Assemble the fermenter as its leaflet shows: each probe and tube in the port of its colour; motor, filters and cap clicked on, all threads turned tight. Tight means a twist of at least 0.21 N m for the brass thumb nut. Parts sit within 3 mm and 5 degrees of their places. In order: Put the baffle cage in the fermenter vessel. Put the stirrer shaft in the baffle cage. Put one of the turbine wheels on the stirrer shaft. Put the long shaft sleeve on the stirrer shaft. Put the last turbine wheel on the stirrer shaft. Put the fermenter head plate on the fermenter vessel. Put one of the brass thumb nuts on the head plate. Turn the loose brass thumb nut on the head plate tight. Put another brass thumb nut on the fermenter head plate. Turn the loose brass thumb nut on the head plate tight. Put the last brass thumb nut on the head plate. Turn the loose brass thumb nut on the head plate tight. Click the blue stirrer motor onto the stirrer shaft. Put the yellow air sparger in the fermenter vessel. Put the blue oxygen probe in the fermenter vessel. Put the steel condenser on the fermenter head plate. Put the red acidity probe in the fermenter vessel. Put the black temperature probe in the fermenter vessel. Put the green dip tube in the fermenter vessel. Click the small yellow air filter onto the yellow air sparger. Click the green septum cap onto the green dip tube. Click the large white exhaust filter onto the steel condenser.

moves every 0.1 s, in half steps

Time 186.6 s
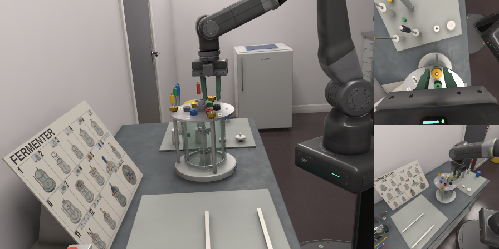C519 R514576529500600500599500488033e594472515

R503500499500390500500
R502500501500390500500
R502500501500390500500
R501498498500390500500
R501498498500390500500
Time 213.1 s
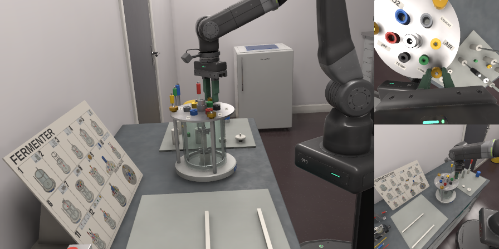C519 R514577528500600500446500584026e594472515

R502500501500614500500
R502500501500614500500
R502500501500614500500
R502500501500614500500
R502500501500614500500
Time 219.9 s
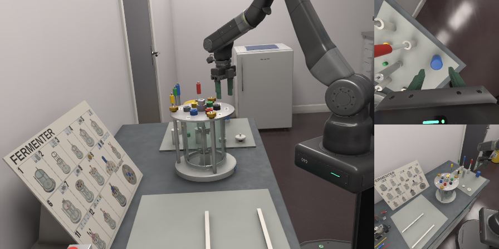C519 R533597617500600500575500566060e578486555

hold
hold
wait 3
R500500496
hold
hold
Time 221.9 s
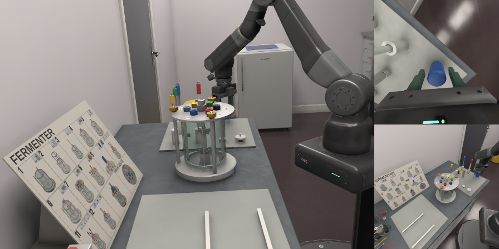C519 R533617616500600500575500566060e570493562

R503500499
R503498499500500500460
R500498500500500500460
R500500500500500500460
R501500498
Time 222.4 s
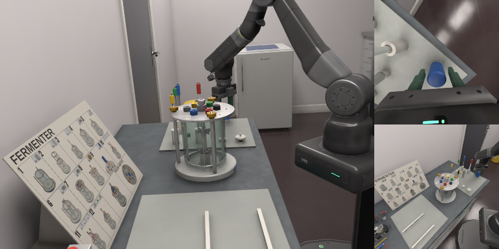C519 R533617617500600500575500566047e570494562

R501498498500500500460
R501498498500500500490
R501498498500500500490
R501498498500500500490
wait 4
R501480498
R500460496
R496434481
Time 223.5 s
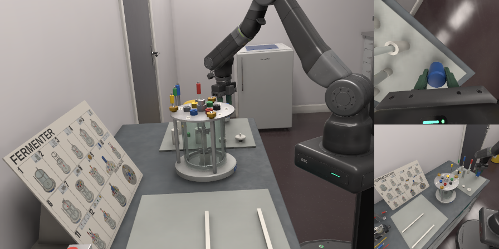C519 R532614616500600500575500566039e572492561

R491418462500498500500
R485418438500496500500
R481430422500494500500
R480438413500492500500
R480438413500492500500
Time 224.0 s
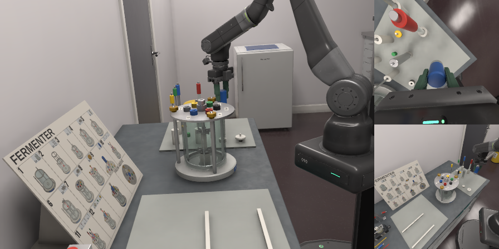C519 R528595600500600500572500569039e580481545

R480438413500494500500
R478438414500494500500
R477442411497494501500
R477444410497494501500
R478446408500494500500
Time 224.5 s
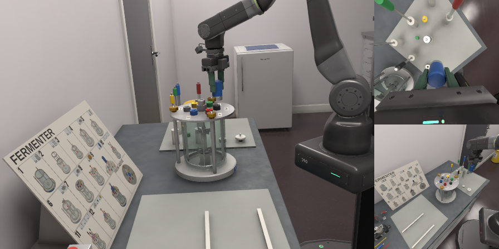C519 R522579576500600500568500573039e588475531

R478446408500494500500
R478448408500492500500
R478448408500492500500
R477450405500494500500
R477452405497494501500
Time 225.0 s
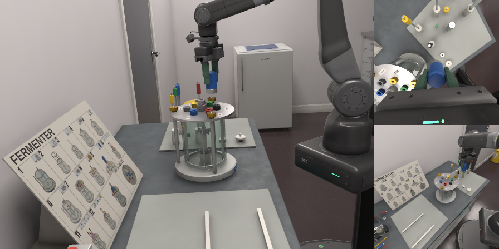C519 R516567554501600501563499577039e595472521

R478458403497494501500
R478462401500492500500
R479468400500492500500
R479474400498494499500
R481480407497494501500
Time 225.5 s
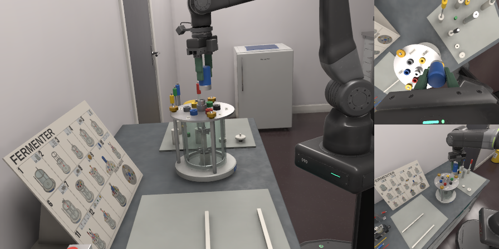C519 R509557525501600500558499581039e597471515

R483486416499494502500
R488496431500496500500
R491504447500496500500
R495508470
R499508487
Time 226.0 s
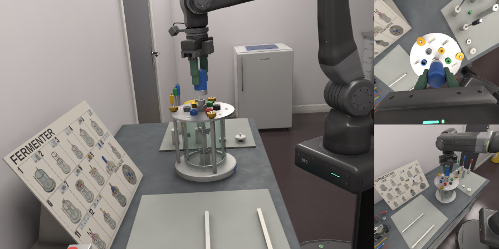C519 R505557508500600500555499584039e594472510

R501506496
hold
hold
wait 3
R503496503
hold
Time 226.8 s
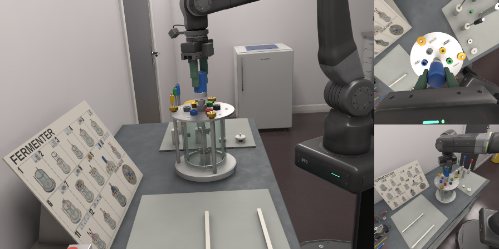C519 R505558508500600500555500584039e594472510

R504496501
hold
hold
R503504499
R503512499
R502516501
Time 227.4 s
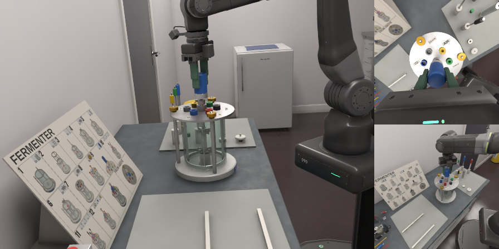C519 R505559508500600500555500584039e593472510

R502516501
R504518501
R504516500
R503508499
hold
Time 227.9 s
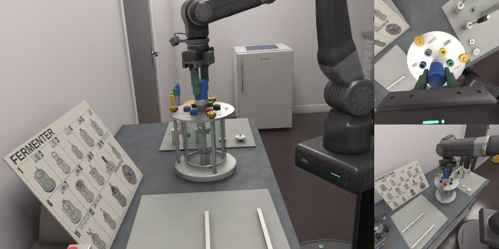C519 R505564508500600500555500584039e592473510

hold
R502506501
R502514501
R502522501
R502530501
R502536501
